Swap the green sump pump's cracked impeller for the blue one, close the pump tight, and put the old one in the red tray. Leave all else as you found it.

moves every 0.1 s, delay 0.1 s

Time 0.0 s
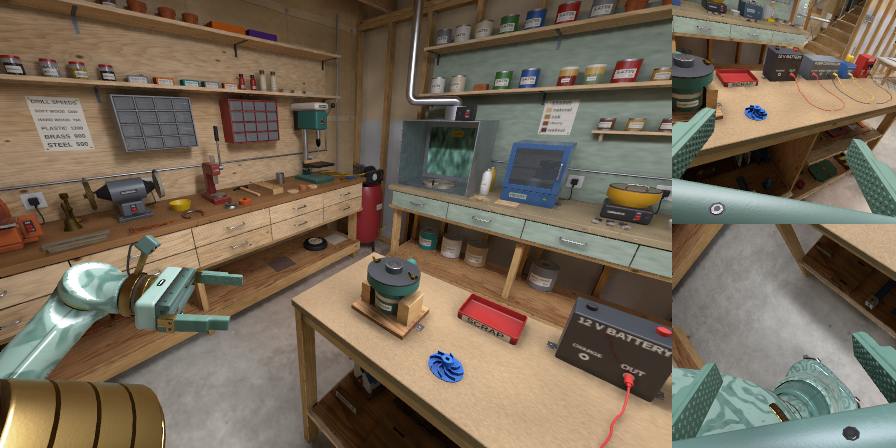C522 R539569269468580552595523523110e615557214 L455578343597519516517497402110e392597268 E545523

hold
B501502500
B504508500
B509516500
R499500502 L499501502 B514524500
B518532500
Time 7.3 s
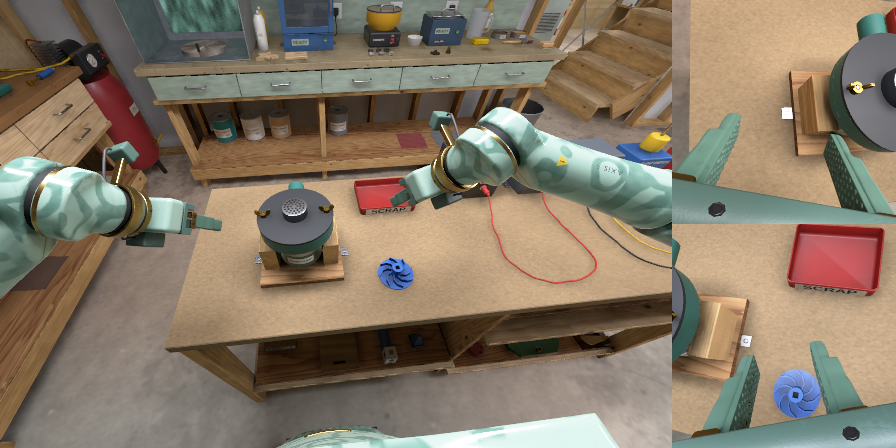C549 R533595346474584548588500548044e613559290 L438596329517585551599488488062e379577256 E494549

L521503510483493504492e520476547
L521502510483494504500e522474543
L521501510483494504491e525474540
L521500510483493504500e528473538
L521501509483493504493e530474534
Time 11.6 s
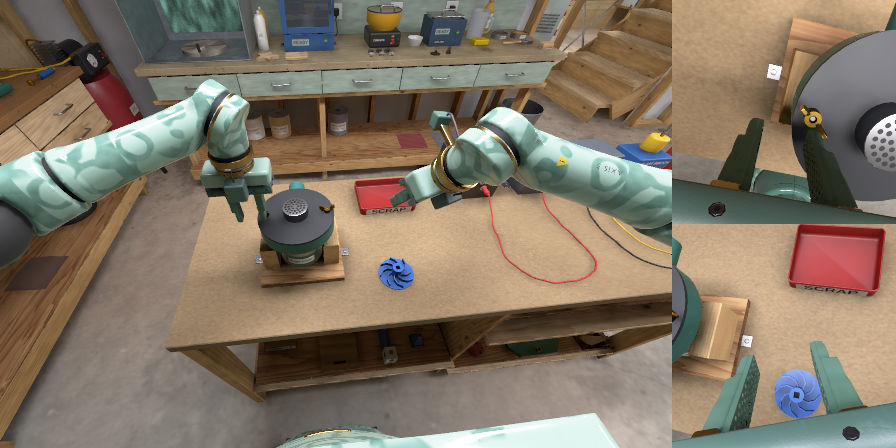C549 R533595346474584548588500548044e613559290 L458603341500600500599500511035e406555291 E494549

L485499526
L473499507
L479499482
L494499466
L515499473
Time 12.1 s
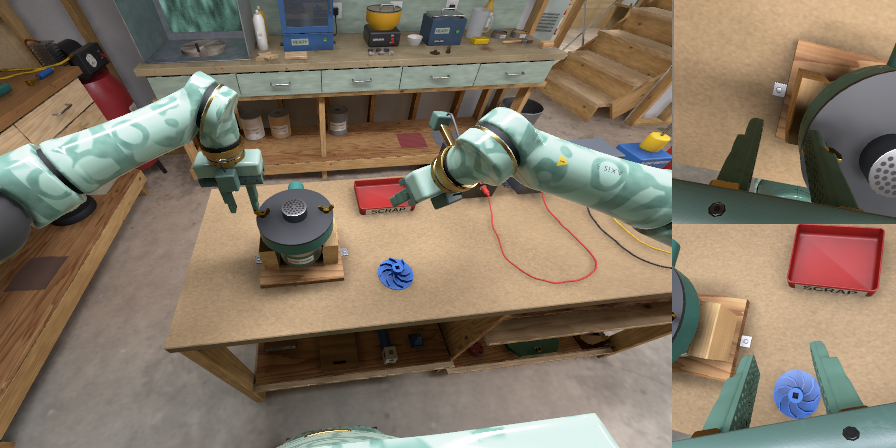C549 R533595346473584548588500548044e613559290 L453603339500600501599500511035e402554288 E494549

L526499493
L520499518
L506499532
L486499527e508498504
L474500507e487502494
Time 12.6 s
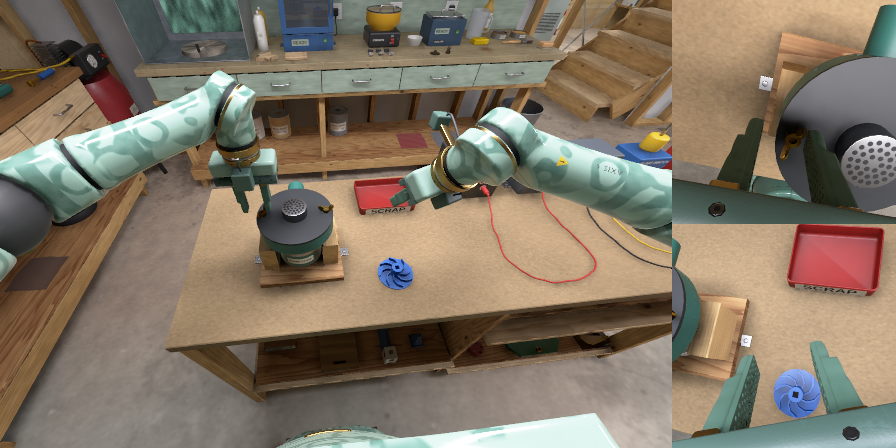C549 R533595346473584548588501548044e612559290 L456603347500600500599500511035e409553292 E494549

L479500482e474505487
L494499466
L515499473
L527499492
L520499518
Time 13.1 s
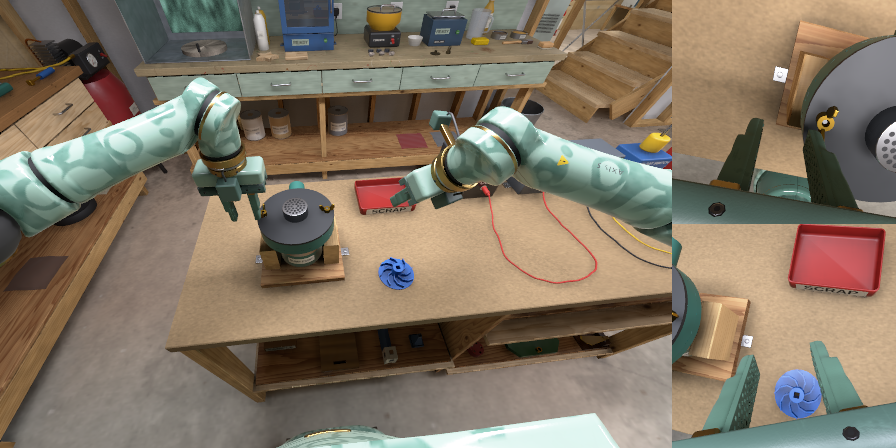C549 R533595346474584548588500548044e613559290 L457603339500600501599500512034e404555290 E494549

L505499533
L485499526
L473499507
L479500481
L495500466
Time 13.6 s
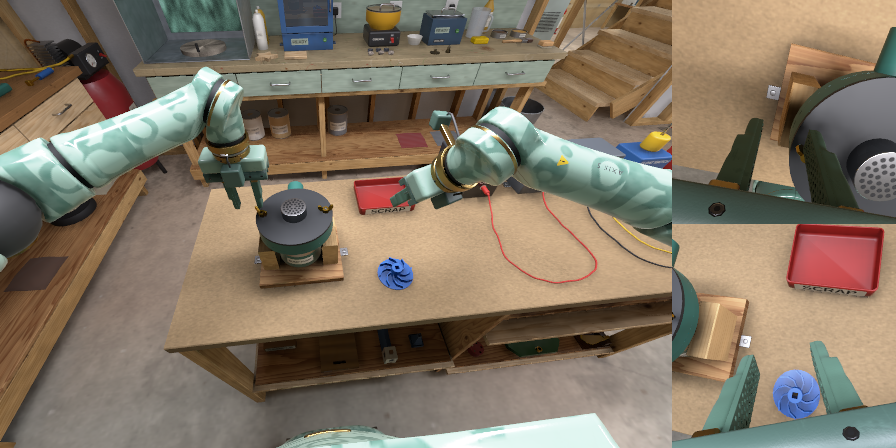C549 R533595345473584548588501548044e613559290 L452603345500600501599500511035e404553290 E494549

L515500473
L526499491
L522499509
L511499517500501500490e518500509
L504498514500500500500e512500505
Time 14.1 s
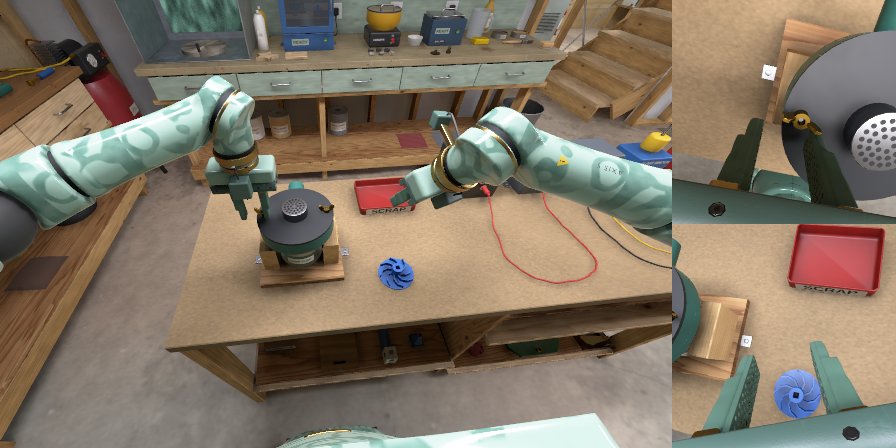C549 R533595345473584548588501548044e613559290 L459603342500600500599500511033e407554291 E494549

L504499506500500500482
L504498501
L504499500
hold
hold
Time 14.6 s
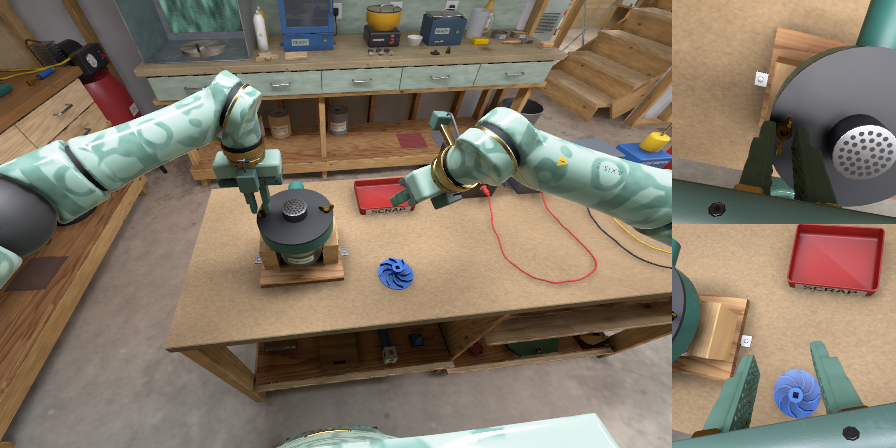C549 R533595346473584548588501548044e613559290 L461602344500600500599500511015e410554293 E494549

hold
L500499499500500500497
hold
L500500499500500500487
hold
hold
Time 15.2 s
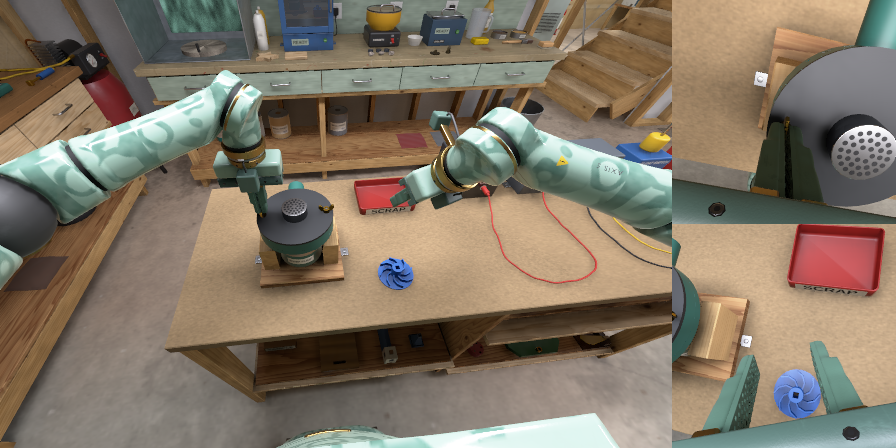C549 R533595346473584548588500548044e613559290 L461602344500600500599500511002e410554293 E494549

hold
L500500500
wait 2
R494500501498502499500 L500494500
R487500502495504498497 L498488499
R479500504491506497500 L491488495
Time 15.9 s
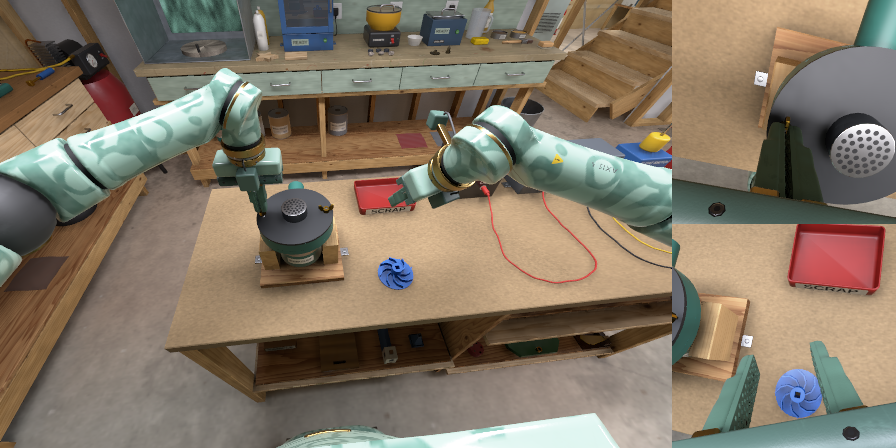C549 R530595346477586545590501545041e610559293 L460599344500600500599500511002e409552293 E494549

R473500505488507496500 L482492491
R468500505487509496500 L470495485
R466500505487509496500 L461498481
R466500505486509495500 L457506478
R466500505486509495497 L459516479499500499500
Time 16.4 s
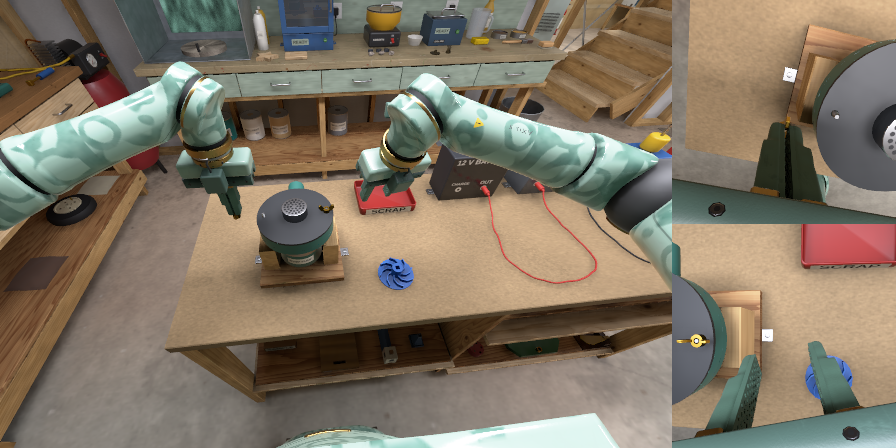C549 R515595349488595527595503531041e588555307 L445599336500600501599500511002e394552284 E494549

R467500505486510496500 L467530483
R467500505487510496500 L476541488e484525480
R470499505488509496500 L486548492500500501500
R473499505489507497500 L491551495
R480499504492506498500 L495551497
